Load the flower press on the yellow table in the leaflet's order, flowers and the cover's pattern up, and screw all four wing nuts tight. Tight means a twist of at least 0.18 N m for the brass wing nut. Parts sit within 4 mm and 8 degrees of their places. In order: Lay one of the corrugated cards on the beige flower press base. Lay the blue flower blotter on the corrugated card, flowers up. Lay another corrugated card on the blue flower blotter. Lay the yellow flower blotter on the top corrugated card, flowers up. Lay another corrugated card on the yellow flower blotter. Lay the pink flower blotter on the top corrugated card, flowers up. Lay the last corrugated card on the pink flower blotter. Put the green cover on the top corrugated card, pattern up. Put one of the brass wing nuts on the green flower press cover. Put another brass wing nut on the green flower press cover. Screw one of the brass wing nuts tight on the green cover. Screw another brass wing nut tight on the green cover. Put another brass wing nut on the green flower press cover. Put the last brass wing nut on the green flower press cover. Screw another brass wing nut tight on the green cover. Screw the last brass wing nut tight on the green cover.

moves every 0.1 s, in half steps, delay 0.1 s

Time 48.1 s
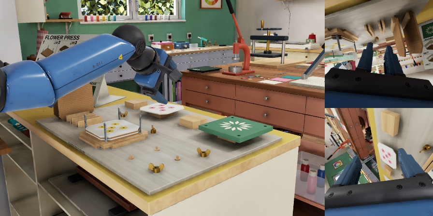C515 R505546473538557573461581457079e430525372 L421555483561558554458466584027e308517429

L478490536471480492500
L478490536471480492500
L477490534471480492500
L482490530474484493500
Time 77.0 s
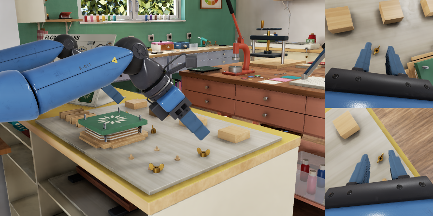C515 R521563427563576516525500403042e425526364 L465563512564575519528500404033e365525452

R505516502500504500500 L506518503
R511530503500506500500 L512528505
R516538505500508500500 L514536506
R516536505500506500500 L514538506
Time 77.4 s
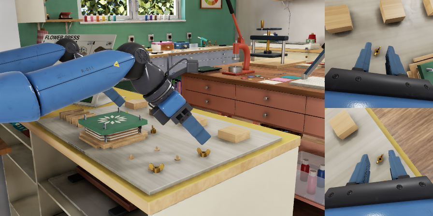C515 R523568428563576514521500402042e427526366 L467568513564575519528500404033e367524454

R513532502500504500500 L513532504
R509522500 L508522503499498498500
R504512500 L503514501
R500506500 L500506500500500500500
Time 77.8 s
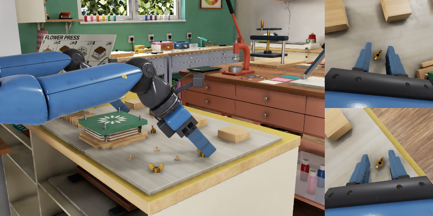C515 R526574428564576512519500402042e429525368 L470574514564574519529500404033e368524455

L500500500
hold
R500500500500500500460 L500498500500500500467
R500500500500500500460
R500498500500500500460 L500500500
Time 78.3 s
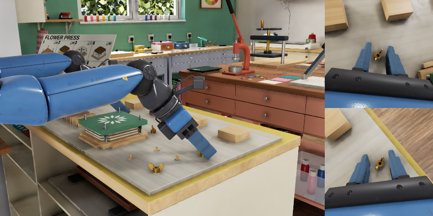C515 R526575428564576512519500402042e429525368 L470575514564575519529500404033e369524455

R500498500500500500464
hold
hold
hold
